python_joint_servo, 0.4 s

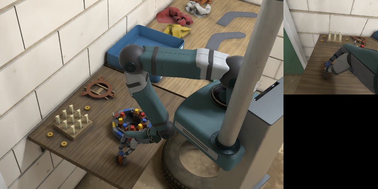R joints -37 86 125 -81 50, 329 249 72, 1 59 -81, 100 -1 0, 3, tips 15 33 125, 16 59 126, 6 44 67. Torso joints 903. Base. Camera -327 785 1214, 53 -50 -68, -66 -75 5
arm.servo_j([-0.649, 1.493, 2.184, -1.406, 0.880])
arm.gripper.move(0.003)
arm.move_thumb(0.015, 0.033, 0.125)
arm.move_index(0.016, 0.059, 0.126)
arm.move_middle(0.006, 0.044, 0.067)
torso.move(0.903)
base.move(0.000, 0.000, 0.000)

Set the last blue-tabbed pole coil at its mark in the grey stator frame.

arm.servo_j([-0.522, 1.209, 2.357, -1.194, 0.782])
arm.gripper.move(0.000)
arm.move_thumb(0.016, 0.047, 0.120)
arm.move_index(0.018, 0.045, 0.121)
arm.move_middle(0.006, 0.044, 0.064)
